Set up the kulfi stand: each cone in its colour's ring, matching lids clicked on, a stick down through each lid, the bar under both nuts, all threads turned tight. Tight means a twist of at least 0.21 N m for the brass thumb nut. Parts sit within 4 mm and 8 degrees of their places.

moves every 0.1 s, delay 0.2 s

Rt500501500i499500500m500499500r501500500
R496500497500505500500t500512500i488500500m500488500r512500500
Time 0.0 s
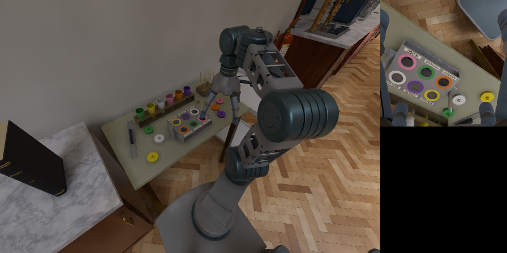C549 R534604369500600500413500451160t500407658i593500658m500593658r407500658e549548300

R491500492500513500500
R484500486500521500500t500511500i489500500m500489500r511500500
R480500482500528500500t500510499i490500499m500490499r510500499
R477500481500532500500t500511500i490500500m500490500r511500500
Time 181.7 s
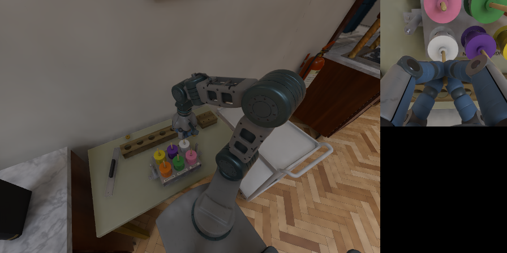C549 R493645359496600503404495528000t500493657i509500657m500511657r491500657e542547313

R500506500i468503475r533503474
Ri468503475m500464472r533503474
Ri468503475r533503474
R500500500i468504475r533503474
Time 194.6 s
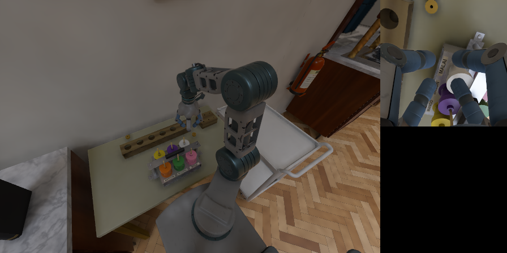C549 R501647383501600499503499400035t500473657i528500658m500527657r473500657e534551331

R508553519501496500500
R505544510501498500500
R502534504
R500519500
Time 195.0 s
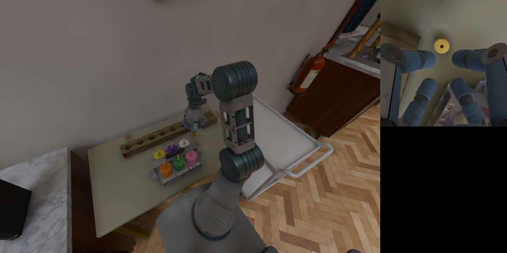C549 R507669394500600498511498401035t500473657i528500658m500527657r473500657e529558345

hold
hold
hold
R499505500
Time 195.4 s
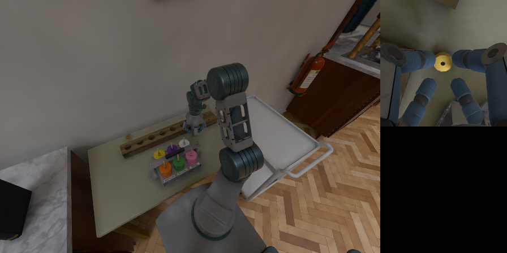C549 R507676394500600500511499401035t500473657i528500658m500527657r473500657e528560348

R499510499
R499513499
R500513500
R500511500
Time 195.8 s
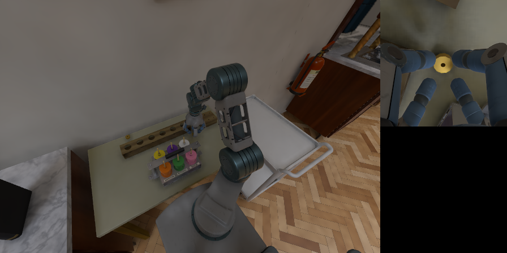C549 R507678394500600500511500401035t500473657i528500658m500527657r473500657e527561349

R500508500
hold
hold
hold
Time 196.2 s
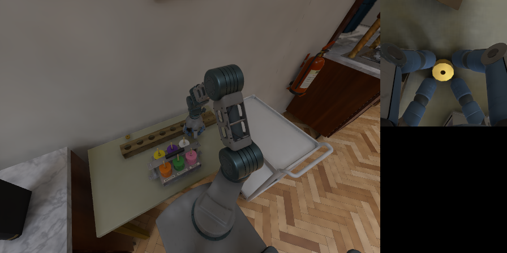C549 R507683394500600500511500401035t500473657i528500658m500527657r473500657e526563351

R500501499t500505500i495500500m500496500r505500500
R500502500
Rt500505500i495500500
Rt500505500i495500500m500496500r505500500
Rt500505500i495500500m500496500r505500500
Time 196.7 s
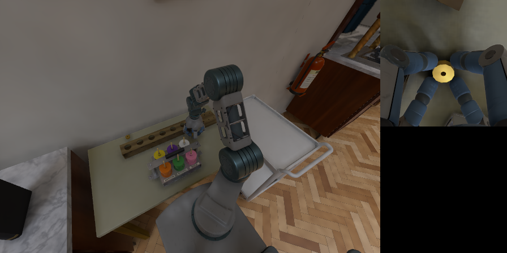C549 R507683394500600500511500401027t500477657i524500658m500524657r477500657e526563351

R500501499t500505500i494500500m500496500r505500500
Rt500501499i498500499m500499499r501500499
Rt500504497i493500496m500494497r506500497
R500499499t500507496i489500494m500490495r511500494
R500487499t500508496i487500494m500488495r512500494
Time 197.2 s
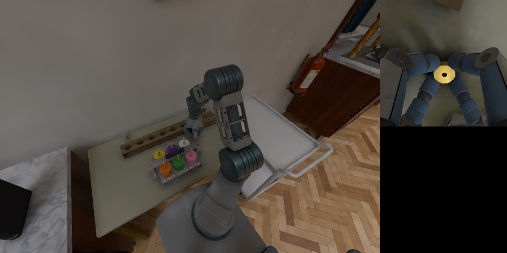C549 R507683394500600500511500401023t500480658i521500658m500522658r479500658e526563351

R499471499500499501500
R495456494500498501500m500489495
R490446488500496500500
R483444480500493499500
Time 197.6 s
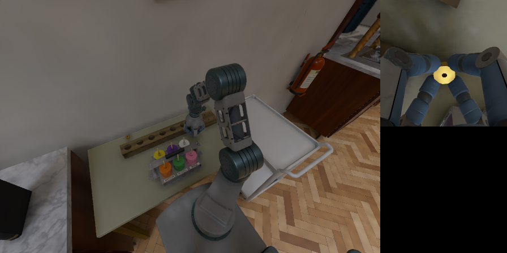C549 R506674393500600500512500401021t500481657i520500657m500521657r480500657e529558345

R477447472500490499500
R471454465499487500500
R467461459499485500500
R464469454499484500500
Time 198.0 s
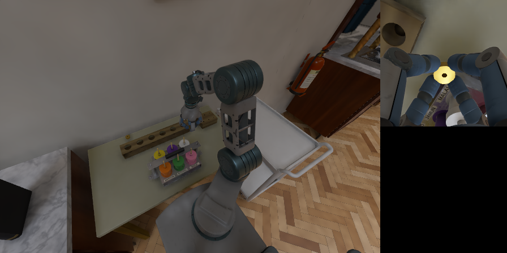C549 R498651384500600501524501403021t500481657i520500657m500521657r480500657e532550328

R461475452499483500500
R460482451499483500500
R459487449499482500500
R459493448499482500500
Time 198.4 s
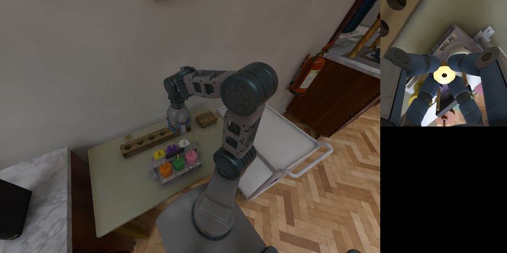C549 R483639364500600501546501411021t500481657i520500657m500521657r480500657e533547319

R459498448499482500500
R459504450499482500500
R462509453499483500500
R471515464499487500500
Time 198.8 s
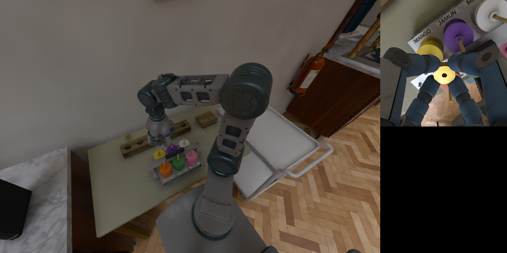C549 R466636342500600501568501427021t500481657i520500657m500521657r480500657e528547318

R482518477499492500500
R492512489
R498504497500499501500
R500500500
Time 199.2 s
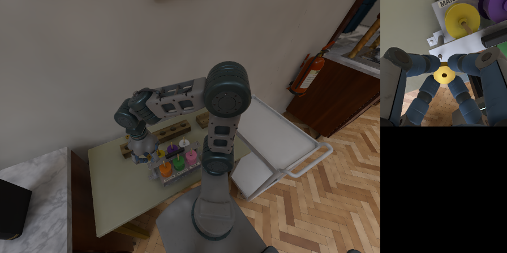C549 R455643328501600500579499439021t500481657i520500657m500521657r480500657e519547319

hold
R500501500
R500505500499500500500
R500510499
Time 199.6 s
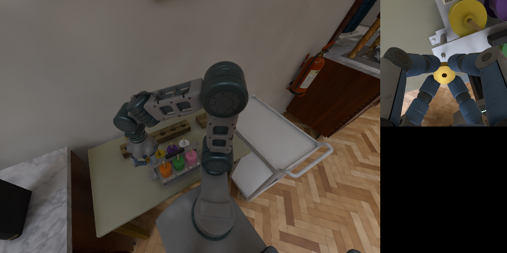C549 R454643328500600500580500439021t500481657i520500657m500521657r480500657e519547319

R500514500499500500500
R500515500
R500512500
R500508500
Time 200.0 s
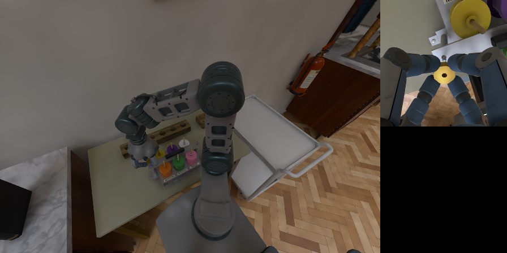C549 R454648328500600499580499440021t500481657i520500657m500521657r480500657e516548320

R500504500
hold
hold
R500501499
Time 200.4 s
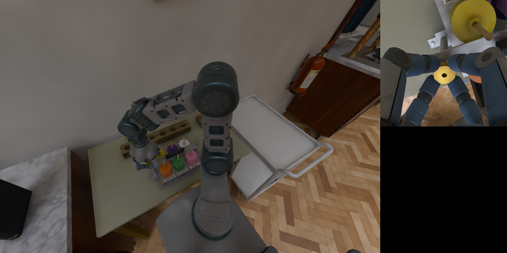C549 R454651328500600499580499440021t500481657i520500657m500521657r480500657e515548320

R500502499
R500503500
R501503500m500488494
hold
hold
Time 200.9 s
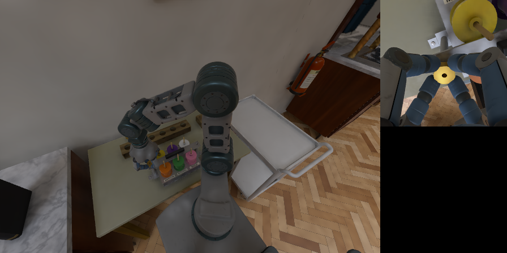C549 R454652328500600499580500440021t500481657i520500657m500521657r480500657e515548320

R500493501
R500484501
R500479501501500500500
R500480500
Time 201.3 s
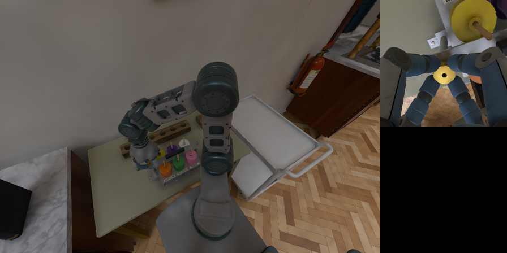C549 R454649328500600499580500440021t500481657i520500657m500521656r480500657e517548320

R500488500
hold
R500499501
hold
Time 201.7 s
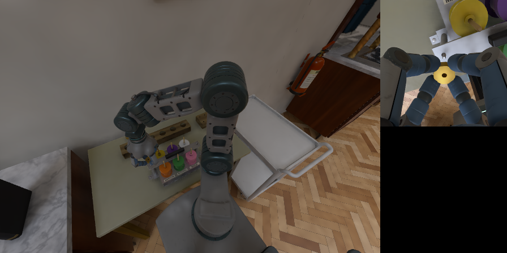C549 R455643328500600500580500440021t500481657i520500657m500521657r480500657e519547319

R500501500
R500506499
R500510498
R500514499
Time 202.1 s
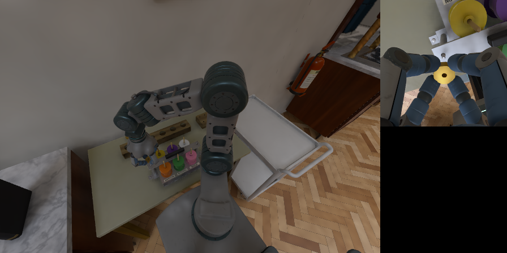C549 R454643328500600500580500439021t500481657i520500657m500521656r480500657e519547319

R500515500
R500512500
R500508500
R500504500
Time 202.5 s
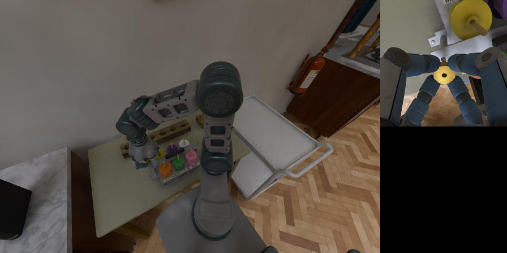C549 R455649328500600500580500440021t500481657i520500657m500521657r480500657e516548320

hold
R500500500
hold
R500500500
R500501500
R500502500
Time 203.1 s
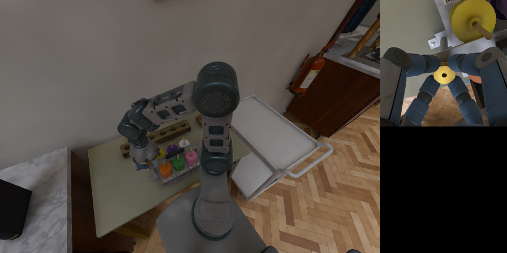C549 R454651328500600500580500440021t500481657i520500657m500521657r480500657e515548320

R500503500t500506498
hold
R500503500
hold
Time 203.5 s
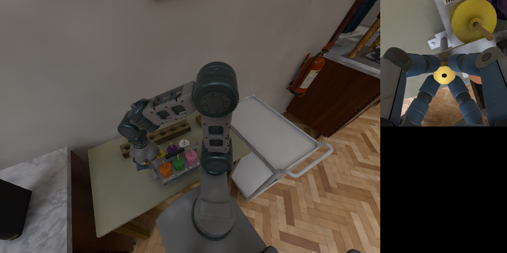C549 R454652328500600500580500440021t500481657i520500657m500521656r480500657e515548320

hold
R501493500
R500484501
R500479501
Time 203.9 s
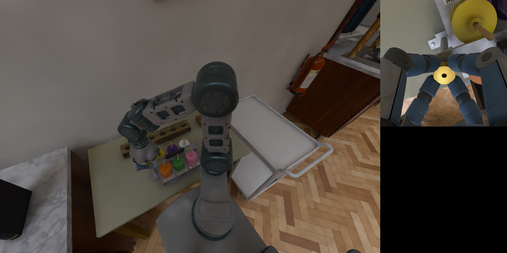C549 R454651328500600500580500440021t500481657i520500657m500521656r480500657e516548320

R500480501
R500487500
R500496500
hold
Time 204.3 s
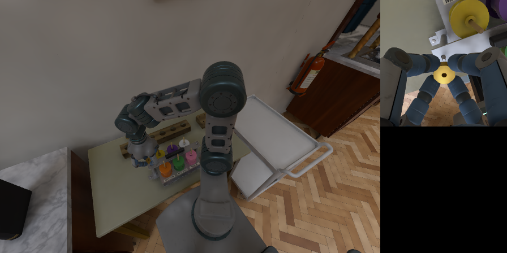C549 R454643328500600500580500440021t500481657i520500657m500521656r480500657e519547319

hold
R500505499501500500500
R500511499502500501500
R500515499
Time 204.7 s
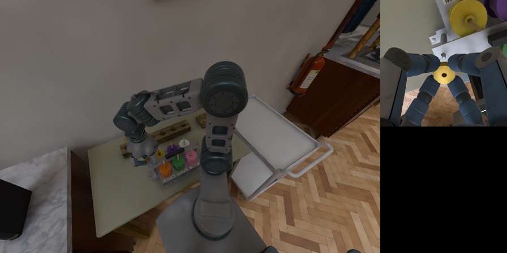C549 R454643328500600500580500439021t500481657i520500657m500521656r480500657e519547319

R500515499
R500512500
R500508500
hold
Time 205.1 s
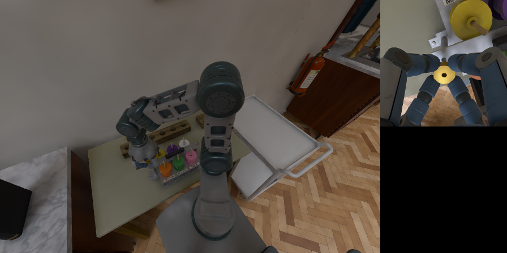C549 R454649328499600502580502440021t500481657i520500657m500521656r480500657e516548319

R500501500
hold
hold
R501501500
R501502500
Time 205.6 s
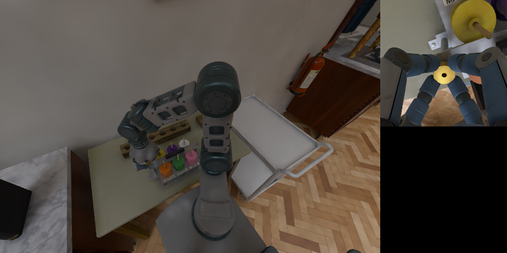C549 R454651328499600502580502440021t500481657i520500657m500521656r480500657e516548320

R501503500
R500503500
hold
hold
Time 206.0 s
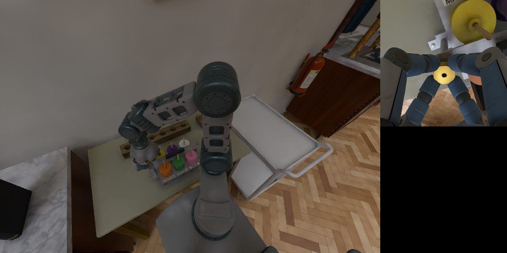C549 R454652328499600502580502439021t500481657i520500657m500521656r480500657e515548320

hold
R500503499501500497500
R500506499502504494500
R500505499502523495500t500507497m500489495r511499495
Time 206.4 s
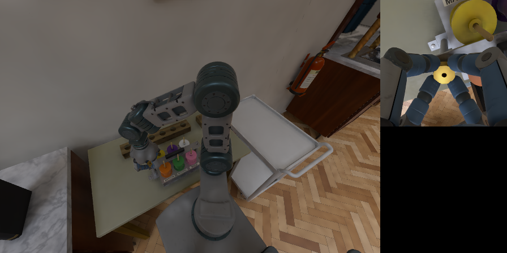C549 R454653328500600502580501440021t500481657i520500657m500521656r480500657e514548320

R501501499502544499500
R501500499502555501500
R501501499503557501500
R501501499503557501500
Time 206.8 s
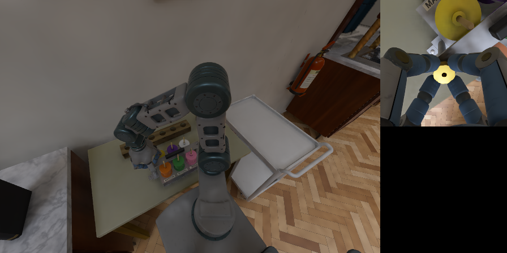C549 R454654328505600503537501407021t500480657i521500657m500521656r481500657e510548320

R501500499503557502500i487499494m500490496r510499496
R501500499503557502500
R500500498503557501500
R500500499502557501500
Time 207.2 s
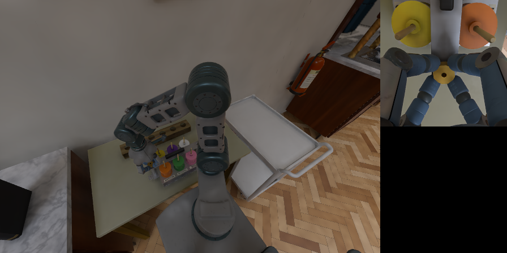C549 R454654328505600503455505411021t500480657i520500657m500521656r480500657e511548319

R500501499502557501500i488499494r511499495
R500500499503557502500
R500500499503557502500
R500500499503557501500
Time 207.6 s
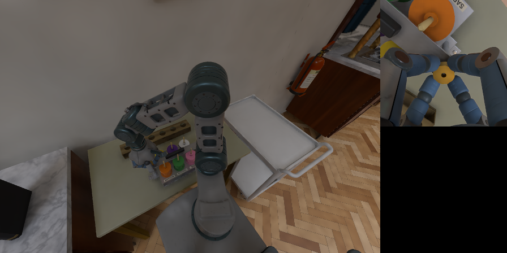C549 R455654328505600503403506475021t500480657i520500657m500520656r480500657e510548319

R500500499503556501500t500508496i488499494r512499494
R500500499503556501500i488499494r512499494
R500500499503556502500i489499494r512499494
R500500500503556502500t500507497i489499495m500489495r512499495
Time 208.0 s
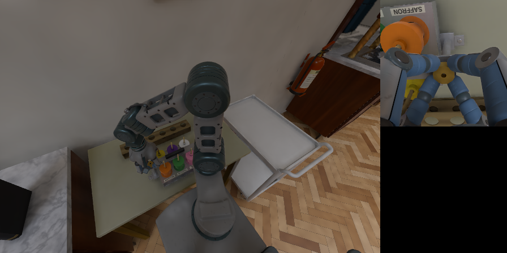C549 R455654328505600503417503556021t500481657i520500657m500521657r480500657e510548319

R500500500503557502500i489499495r512499494
R500500500503557502500i488499495r512499494e500502502
R500500500503556501500i488499495r512499494
R500500500503556502500i488499495r512499494
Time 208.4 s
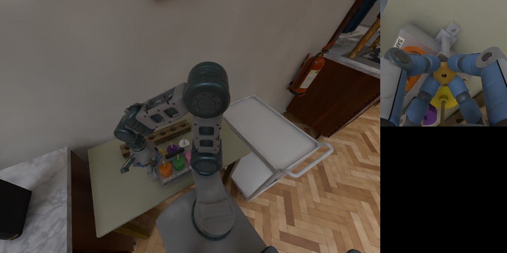C549 R455654328505600503487498599021t500481657i520500657m500521657r480500657e510548319

R500500500503557502500i488499495r511499495
R500500500503557502500i488499495r512499495
R500500500503557501500i488499495r511499495
R501500500503556501500i488499494r511499495
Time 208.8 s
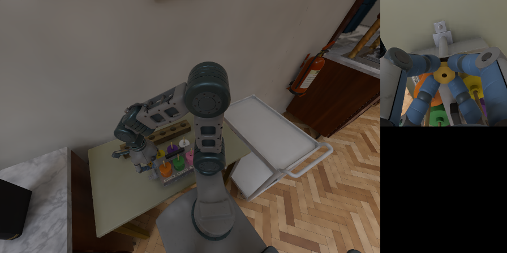C549 R454654328505600503566495575021t500481657i520500657m500521657r480500657e510548319

R501500500503552501500i488499494r511499495
R501500500502533501500i488499494r511499495
R501500499501512500500i488499494r511499495
Ri488499494r511499495
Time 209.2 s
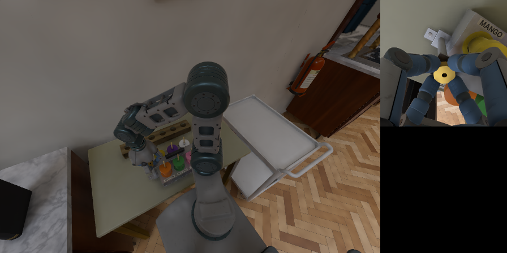C549 R454654328505600503599495515021t500481657i520500657m500521657r480500657e510547319

Ri487499494r511499495
Rt500505498i490499496m500491496r508499496
R501496500t500502500i497500499m500497499r503500499
R501492500500496499500t500499500i501500500m500501500r499500500
R501493500499476499500t500497500i503500500m500503500r497500500
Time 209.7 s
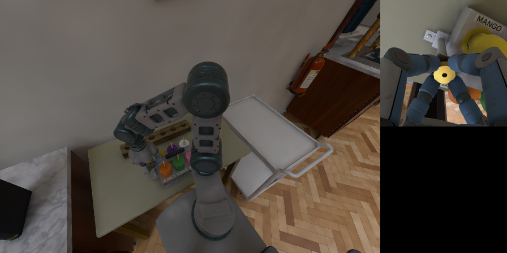C549 R454653328505600503599495513022t500480658i521500658m500521657r480500657e510547319

R500496499497454499500t500497499i503500500m500504500r497500500
R500499500497443498500m500502500
R500500500497441498500r498500500
R500500500497441498500t500499500
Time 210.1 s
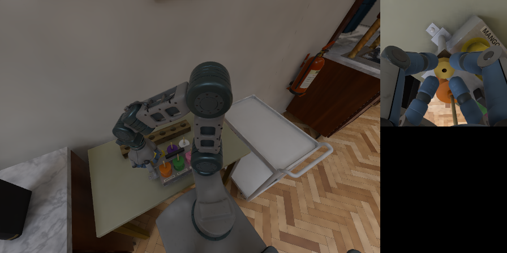C549 R455652328505600503576494565028t500477657i524500658m500524657r477500657e511547319

R500500500497441498500t500499500r499500500
R500501500496441498500m500501500r499500500
R500501500496441498500t500499500r499500500
R500500501497442499500
